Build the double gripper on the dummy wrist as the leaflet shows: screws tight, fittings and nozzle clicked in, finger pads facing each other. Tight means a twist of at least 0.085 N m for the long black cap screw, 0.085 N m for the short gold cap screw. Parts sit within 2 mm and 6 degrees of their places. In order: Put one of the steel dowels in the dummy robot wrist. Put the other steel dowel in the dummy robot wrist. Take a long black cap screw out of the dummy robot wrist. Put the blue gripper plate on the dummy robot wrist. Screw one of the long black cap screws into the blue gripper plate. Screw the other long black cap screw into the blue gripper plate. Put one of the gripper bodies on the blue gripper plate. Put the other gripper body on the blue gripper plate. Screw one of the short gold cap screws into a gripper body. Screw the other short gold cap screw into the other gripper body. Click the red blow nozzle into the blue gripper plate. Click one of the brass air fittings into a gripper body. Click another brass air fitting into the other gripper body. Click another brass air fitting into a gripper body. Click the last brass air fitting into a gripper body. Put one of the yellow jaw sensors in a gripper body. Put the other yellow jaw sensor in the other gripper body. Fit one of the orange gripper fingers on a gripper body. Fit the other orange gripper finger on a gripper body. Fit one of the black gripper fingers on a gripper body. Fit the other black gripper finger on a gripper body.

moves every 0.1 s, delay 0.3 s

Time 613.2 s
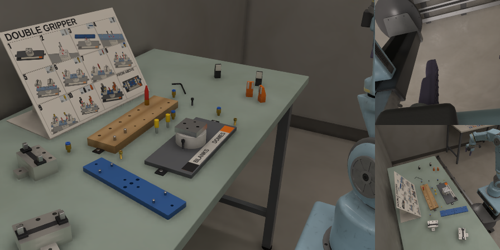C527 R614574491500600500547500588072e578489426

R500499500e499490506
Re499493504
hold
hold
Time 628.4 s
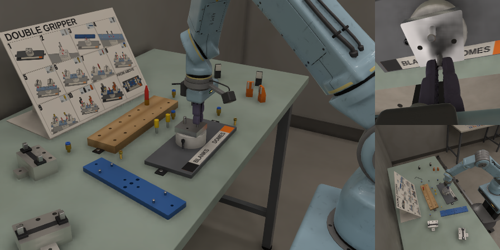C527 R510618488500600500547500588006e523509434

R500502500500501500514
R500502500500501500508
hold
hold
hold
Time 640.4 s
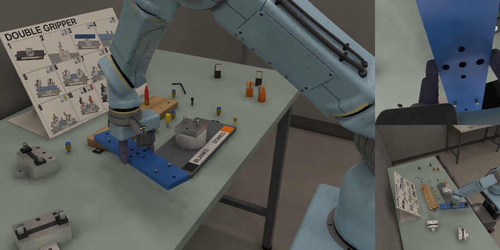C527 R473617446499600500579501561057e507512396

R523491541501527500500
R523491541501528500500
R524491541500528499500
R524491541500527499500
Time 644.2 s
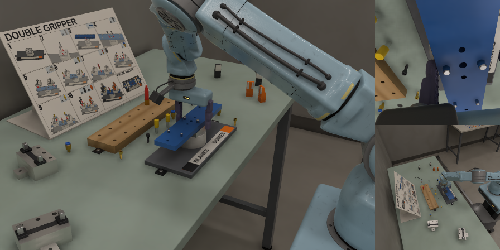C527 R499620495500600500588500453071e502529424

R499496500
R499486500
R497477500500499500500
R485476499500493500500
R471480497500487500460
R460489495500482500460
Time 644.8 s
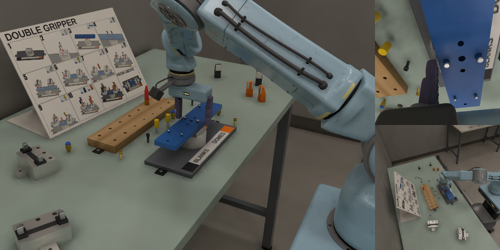C527 R499615495500600500589500454071e503525423

R455499495500479500460
R461519496500482500460e488521502
R472536497500487500469e485529504
R485538498500493500500
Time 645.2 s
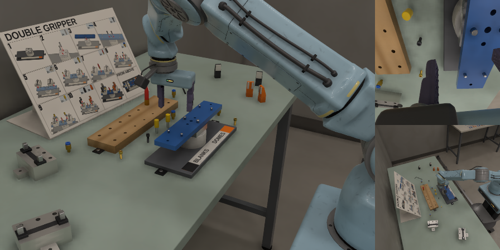C527 R483609493500600500597500477050e503526421

R495530499500497501500
R499516500
hold
hold
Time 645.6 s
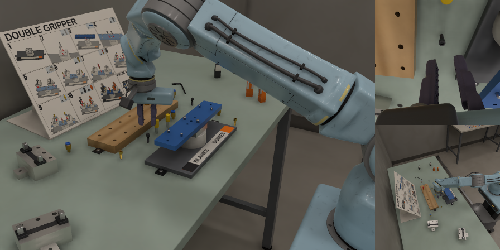C527 R475623492501600500600499490019e498535423

hold
R502505504
R503510507
R503512505
R502511501
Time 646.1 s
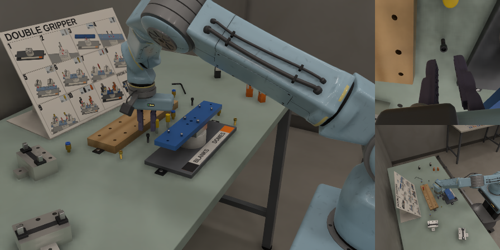C527 R475625492500600500600500491019e498537424

R502507500
hold
R500500500
R500500500501500500480
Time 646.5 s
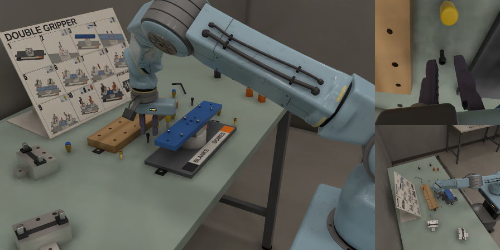C527 R476630494500600500600500491019e497540426

R500500500
hold
hold
hold
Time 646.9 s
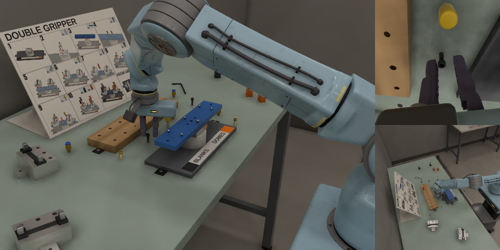C527 R476630494500600500600500491016e497540426

hold
R500490500
R501478500
R508467500499497500500
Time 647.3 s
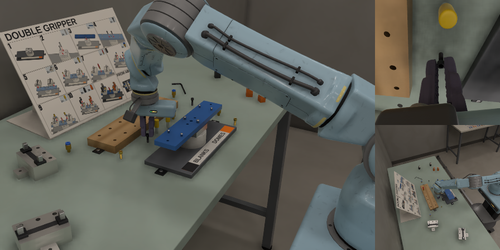C527 R476630494500600501600500491008e497540426

R518463501499493500500
R531465502500489500500
R539471502500486499500e521467499
R543476502500484499500e523468501
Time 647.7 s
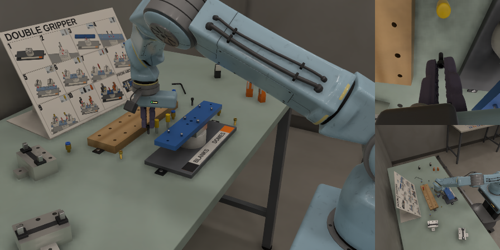C527 R478620494500600500600500494008e502530425

R544480503500484500500e525470504
R539488502500486500500
R532497502500489499500
R518509501500494499500
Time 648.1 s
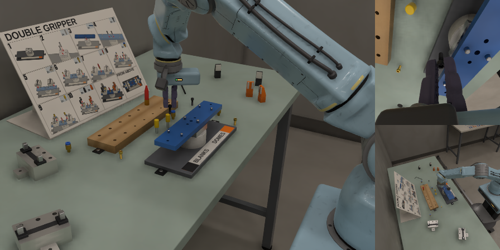C527 R496607495500600500599500516008e512515426

R506518500500498500500
R500514500
hold
R500500500
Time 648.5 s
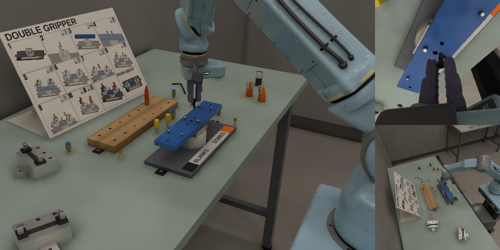C527 R507608495500600500596500529008e516513429

hold
hold
hold
R500502500
R500505500500499500500
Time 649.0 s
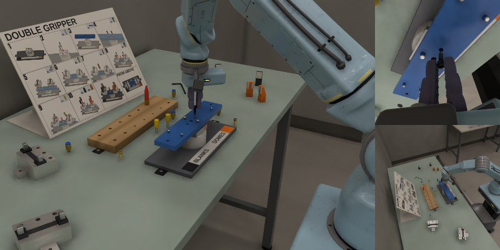C527 R507611496500600500596500529008e515513429

R500507500
R500508500
R500505500
hold
hold
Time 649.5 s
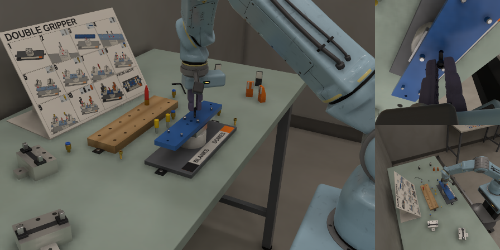C527 R507613496500600500595500530008e515515430

R500506500
R501512500
R501509500
R500503500
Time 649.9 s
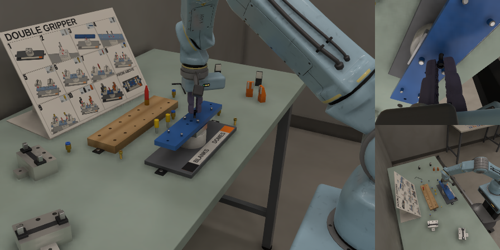C527 R507614496500600500595500530008e514515430

hold
hold
R500501500500514500500
R500501501500526500515
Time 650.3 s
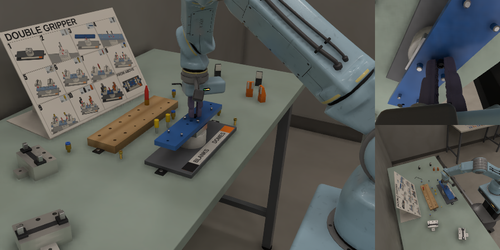C527 R507617496500600500595500530008e514516431

R500500501500519500504
R499501500500505500500
R498502499500487500500e500500501
R497503497500476500500
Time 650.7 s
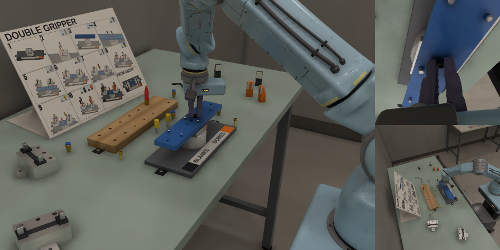C527 R507617496500600500600500506012e512518430

R499502494500482500500
R503500492
R504500499
R504500508
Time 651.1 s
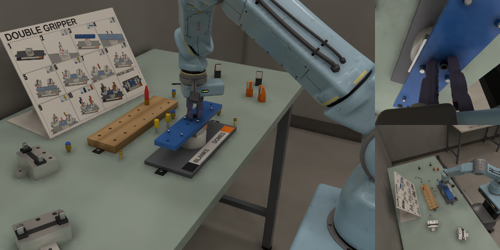C527 R507618495500600500596500529012e513517430

R501500512
R499500511
R498500503
R497500494
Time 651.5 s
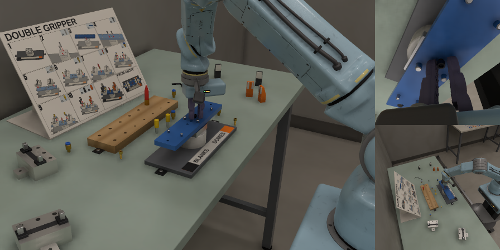C527 R507618496500600500595500530012e514517432

R499500489
R503499490
R505500499
R504500508
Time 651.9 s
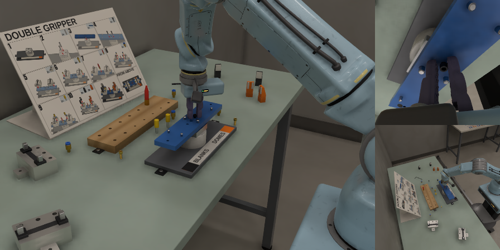C527 R506618495500600500596500530013e513517431

R500501512
R498500511
R498500503
R498500494
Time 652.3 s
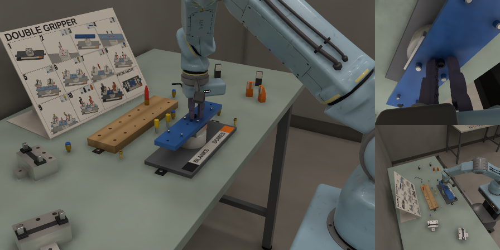C527 R507618496500600500595500530012e514517432

R500500489
R503500490
R504500499
R504500508
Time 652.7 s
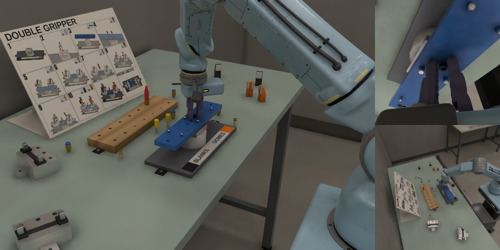C527 R507618495500600500596500529012e513516431

R501500512
R499500511
R498500503
R497500494
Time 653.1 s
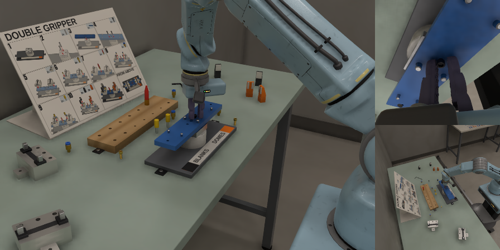C527 R507617496500600500595500530012e514517432

R499500489
R503500491
R505500499
R504500508
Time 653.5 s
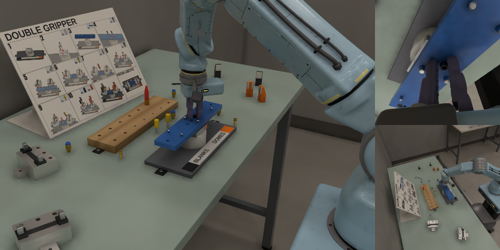C527 R506618495500600500596500530013e514516431

R501500512
R499500511e496508505
R498500503
R497500494
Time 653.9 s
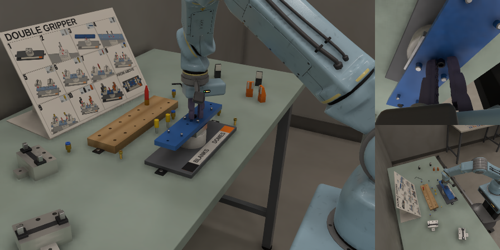C527 R507618496500600500595500530012e514516432

R500500489
R503500491
R504500499
R504500508
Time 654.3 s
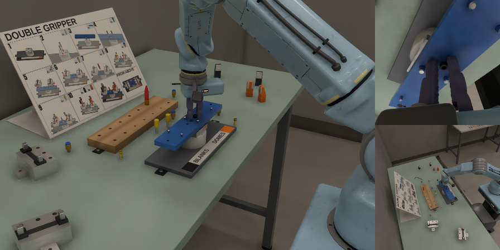C527 R506618495500600500596500529013e513517431

R501500512
R499500511
R498500503
R498500494
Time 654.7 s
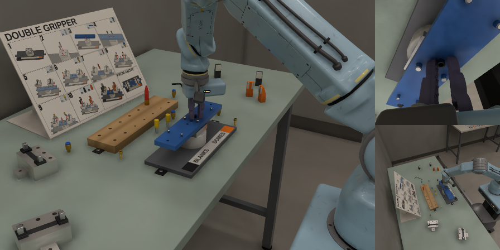C527 R507618496500600500595500530012e514517432

R499500489
R502500490
R504500499
R504500508
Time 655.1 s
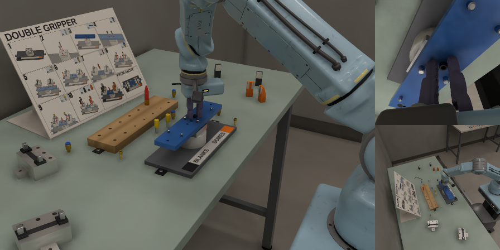C527 R506618495500600500596500529013e513517431

R501500512
R499500511
R498500503
R498500494
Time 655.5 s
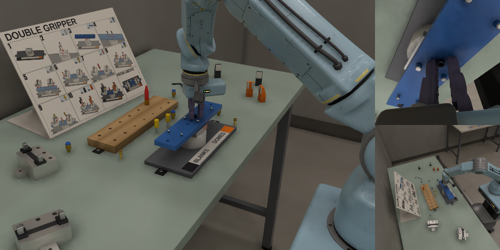C527 R507617496500600500595500530012e514517432

R499500489
R502500490
R504500499
R504500508
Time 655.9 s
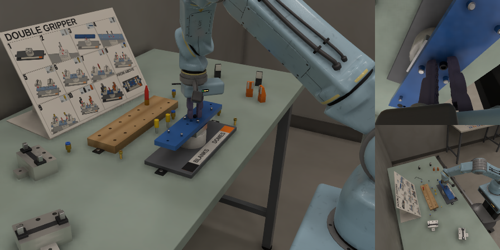C527 R506618495500600500596500529013e513516431

R501500507
R499500503
R499500501
hold
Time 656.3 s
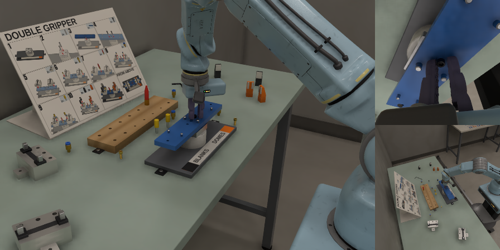C527 R507617495500600500595500530012e514516431

hold
hold
R498500499
R496500498
R499500495
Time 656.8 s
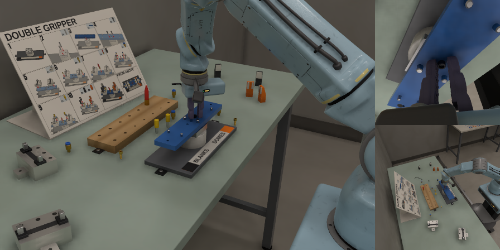C527 R507617496500600500596500530012e514517431

R503500493
R505500499
R504500508
R501501512
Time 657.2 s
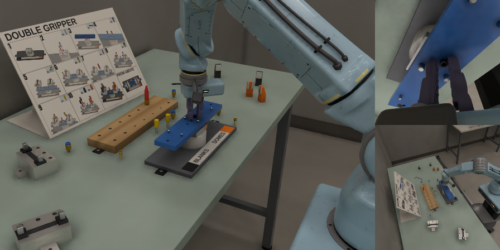C527 R507617494500600500596500530012e514516430

R499500511
R498500503
R498500494e495501492
R500500489e496498490
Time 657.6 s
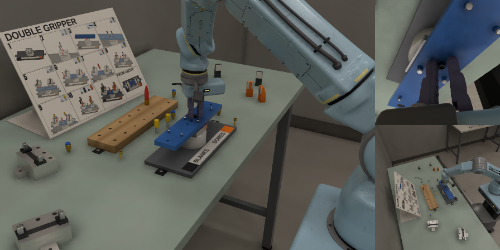C527 R507618497500600500596500530012e514517433

R502500490e500496494
R505499499
R504500508
R501501512
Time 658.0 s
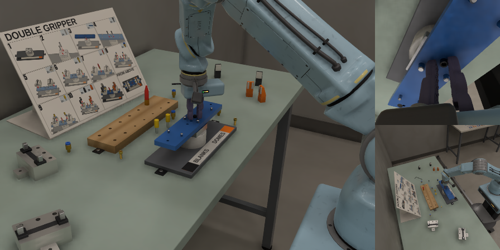C527 R507618494500600500596500529012e513516430

R499500511
R498500503
R497500494
R499500489
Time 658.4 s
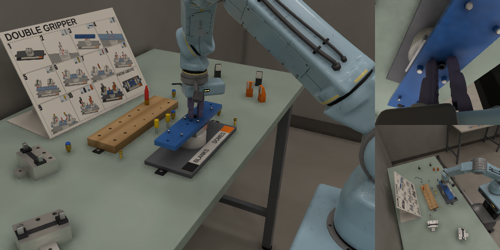C527 R507618497500600500595500530012e513517432

R503500490
R505500499
R504500509
R501501512
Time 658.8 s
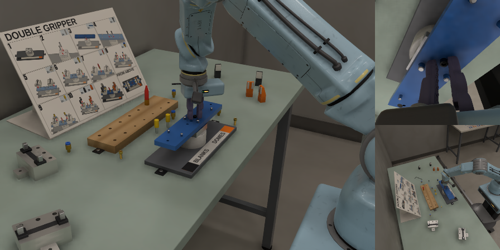C527 R507618494500600501596500529012e513517430

R499500511
R498500503
R497500494
R500500489
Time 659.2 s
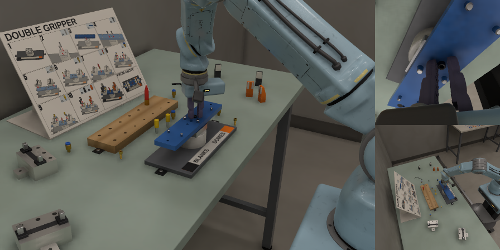C527 R507618497500600500595500530012e514517432

R503500490
R504500499
R504500508
R501500512
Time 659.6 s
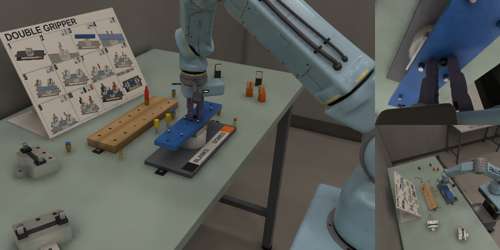C527 R507618494500600500596500529012e513516431

R499500511
R498500503
R497500494
R500500489
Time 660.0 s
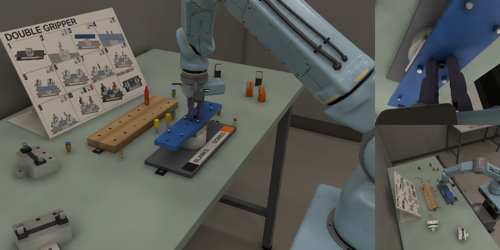C527 R507618497500600500595500530012e514517433

R503500491
R504500499
R504500508
R501500512
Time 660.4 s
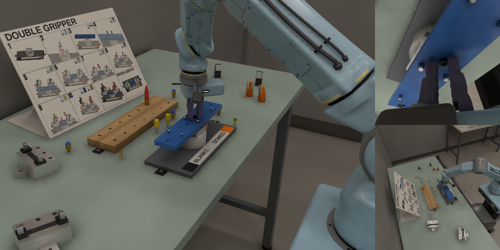C527 R507618494500600500596500530012e514516430

R499500511e496508505
R498500503
R498500494
R500500489
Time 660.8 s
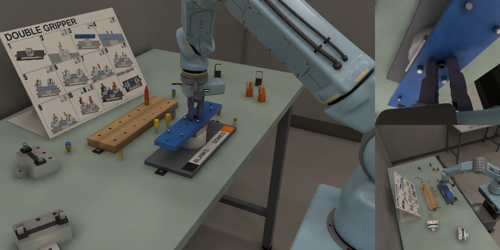C527 R507618497500600500596501530012e514517432

R502500490
R504500499
R504500509
R501500513
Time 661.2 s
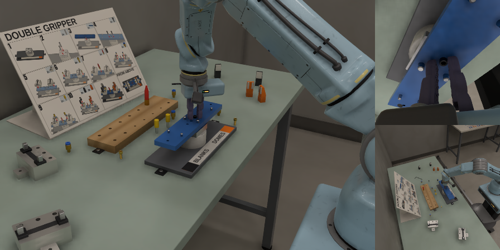C527 R507618494500600500596500529012e513516430

R499500511
R498500503
R497500494
R499500489
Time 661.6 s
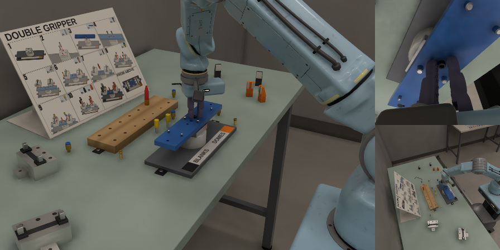C527 R507617497500600500595501530012e514517432

R503500491
R505500499
R504500507
R501501507
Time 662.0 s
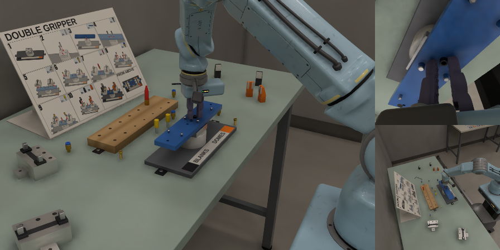C527 R507618494500600500596500529012e513516430

R498500504
hold
hold
hold
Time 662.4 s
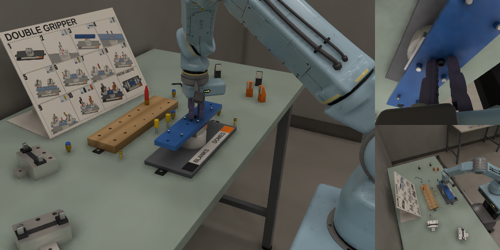C527 R507617495500600500595500530012e514516431

R498501499
R497501498
R499500495
R503499493
R504500499
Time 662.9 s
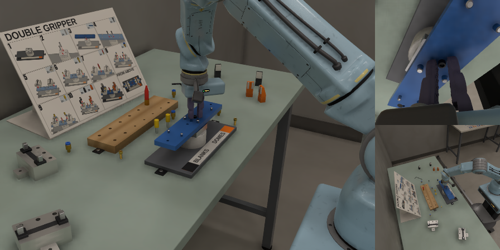C527 R506618495500600500596500529012e513517431

R504500508
R501500512
R499500511
R497500504
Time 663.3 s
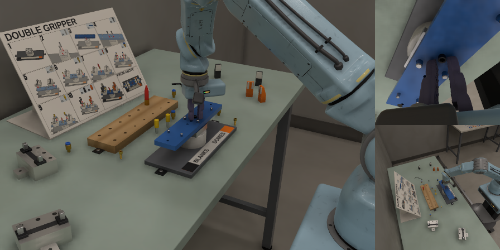C527 R507617494500600501596500530012e514516430

R497500494
R500500489
R503500491
R504500499
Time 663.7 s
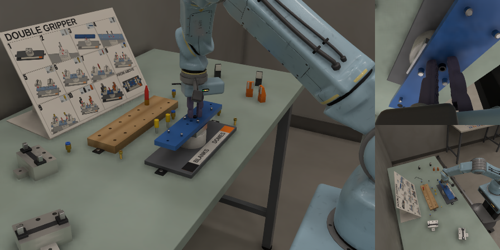C527 R507618497500600500596500529012e514517432

R504500508
R501500512
R498500512
R497500504
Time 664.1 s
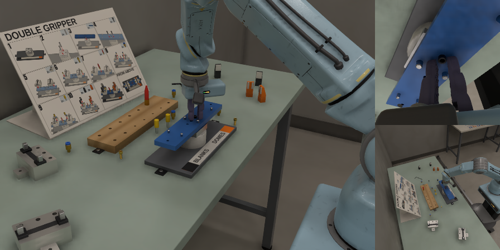C527 R507618494500600500596500530012e514516431

R497500494e495501492
R500500488
R503500490
R505500500
